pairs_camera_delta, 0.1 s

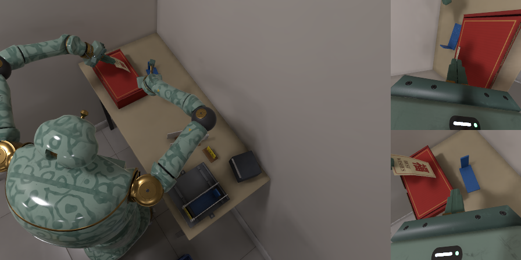R -235 -254 1282, -28 -32 91, 96 -18 23, 0. L -401 -332 1264, 57 12 81, -68 63 39, 0. Base. Camera 1250, 14 -41 -90

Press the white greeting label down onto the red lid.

R: position x=-37 y=-18 z=+12 rotation rx=+1.5 ry=-1.9 rz=-4.1 | L: position x=+0 y=+0 z=+1 | base forward=+0 left=+0 turn_left=+0.0
